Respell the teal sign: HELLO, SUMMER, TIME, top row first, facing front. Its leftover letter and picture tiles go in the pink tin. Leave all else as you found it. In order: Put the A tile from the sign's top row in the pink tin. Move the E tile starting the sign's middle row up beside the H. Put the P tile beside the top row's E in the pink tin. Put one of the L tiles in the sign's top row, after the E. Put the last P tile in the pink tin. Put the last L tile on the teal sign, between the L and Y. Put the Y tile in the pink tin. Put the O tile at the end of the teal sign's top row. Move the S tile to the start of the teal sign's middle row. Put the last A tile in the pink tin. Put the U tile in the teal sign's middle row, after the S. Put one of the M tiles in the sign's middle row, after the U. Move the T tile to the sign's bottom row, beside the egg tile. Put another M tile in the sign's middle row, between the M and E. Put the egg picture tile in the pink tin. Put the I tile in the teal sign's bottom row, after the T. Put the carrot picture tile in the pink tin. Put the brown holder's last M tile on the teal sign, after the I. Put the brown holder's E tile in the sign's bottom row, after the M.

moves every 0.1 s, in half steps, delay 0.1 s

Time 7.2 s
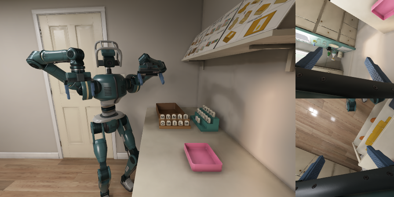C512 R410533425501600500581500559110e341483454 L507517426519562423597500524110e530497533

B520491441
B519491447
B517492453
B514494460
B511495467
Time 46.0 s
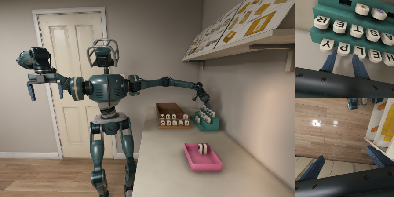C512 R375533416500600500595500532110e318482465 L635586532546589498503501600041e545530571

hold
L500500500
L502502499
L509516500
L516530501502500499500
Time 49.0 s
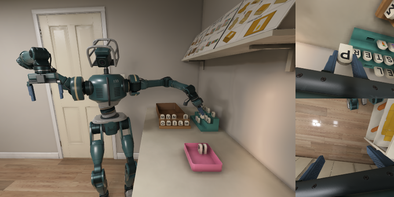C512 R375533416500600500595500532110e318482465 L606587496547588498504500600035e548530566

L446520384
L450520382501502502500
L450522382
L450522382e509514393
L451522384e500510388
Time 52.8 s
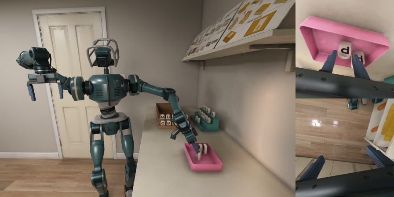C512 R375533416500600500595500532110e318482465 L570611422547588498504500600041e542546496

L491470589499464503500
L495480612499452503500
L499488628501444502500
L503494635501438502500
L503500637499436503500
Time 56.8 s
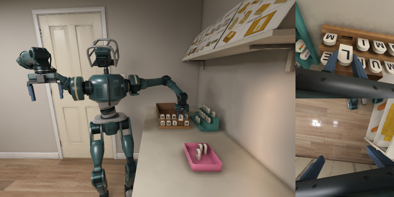C512 R375533416500600500595500532110e318482465 L573600526508591542402500518035e546527569

L563450505500556500500
L580458509500560500500e489500519
L596466513500562500500
L605472513499564498500
L611480516499564498500
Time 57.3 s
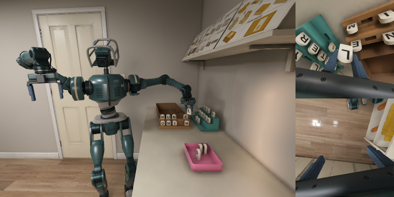C512 R375533416500600500595500532110e318482465 L594588528528591532425500567035e543525574

L615486516500562500500
L614492514502562499500
L609496513501564497500
L601502510499560498500e513520480
L591506508499552498500e518522469
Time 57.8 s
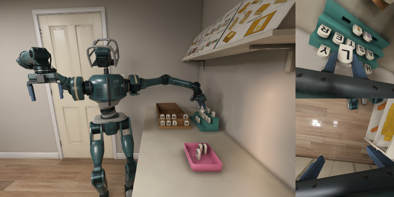C512 R375533416500600500595500532110e318482465 L625585532541591511476499597035e544525573

L575512503499540498500
L555516499499528498500
L530520496499514498500
L508522498500504500500
L500516500
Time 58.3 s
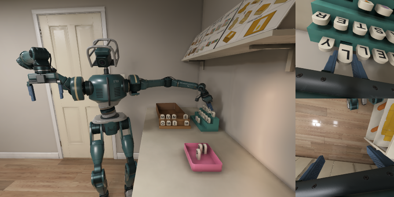C512 R375533416500600500595500532110e318482465 L640589532542591498503500600035e549530564

hold
hold
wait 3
L502500499
L504502498
L504504498
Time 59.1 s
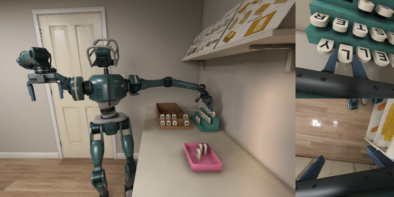C512 R375533416500600500595500532110e318482465 L640591532542591498503500600035e549530563

L502508499
L500510500
L500510500
L500510500
L500512500
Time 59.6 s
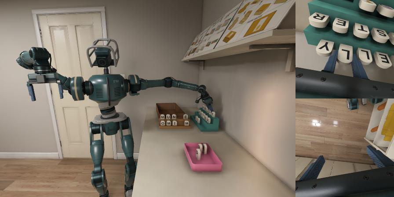C512 R375533416500600500595500532110e318482465 L640593532542591498503500600035e549530562

L500512500
L500510500
hold
hold
hold
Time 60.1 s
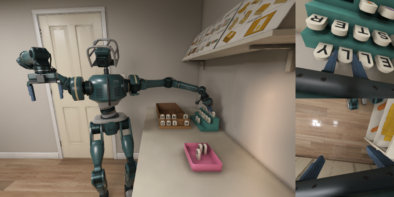C512 R375533416500600500595500532110e318482465 L640596532542591498503500600035e550531561

L500500500500500500510
L500500500500500500506
hold
hold
L497494499
L493484499
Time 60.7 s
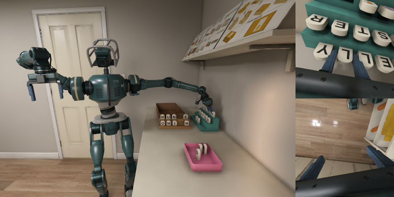C512 R375533416500600500595500532110e318482465 L640595532542591498503500600041e550531561

L487472500
L481460503
L480458487499500498500
L481468462500500496500
L488486445501500493500
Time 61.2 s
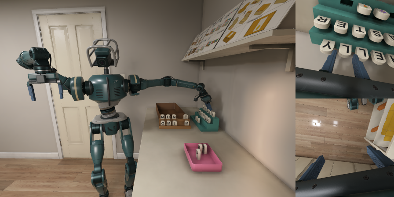C512 R375533416500600500595500532110e318482465 L636587531543590498503500600041e547528567

L496502442499500494500
L500508455500500496500
L501504479
L500500496
hold
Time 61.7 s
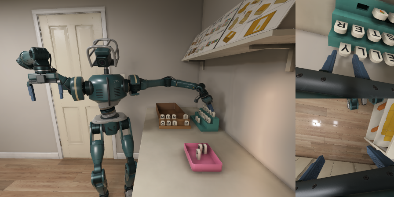C512 R375533416500600500595500532110e318482465 L635586519547588499503500600041e549529563

hold
L509516500498502501500
L516532501
L519538502
L518534500
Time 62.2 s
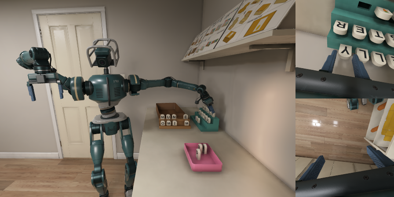C512 R375533416500600500595500532110e318482465 L637591519547588498504501600041e550530561

L513524500
L509512500499500498500
L503506501
L500504500500500500484
hold
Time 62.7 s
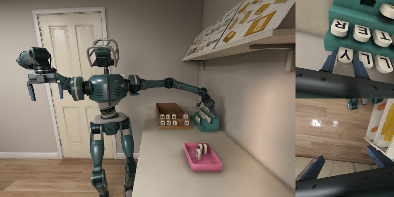C512 R375533416500600500595500532110e318482465 L640595519547588497504501600041e551532558

hold
hold
L500498500
L500490500
L500480500
L500466500
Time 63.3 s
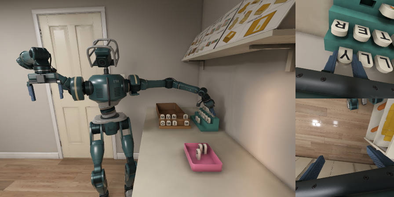C512 R375533416500600500595500532110e318482465 L640595519547588497504501600035e551532558

L498456496
L486460480
L469470460
L454482438
L440492420
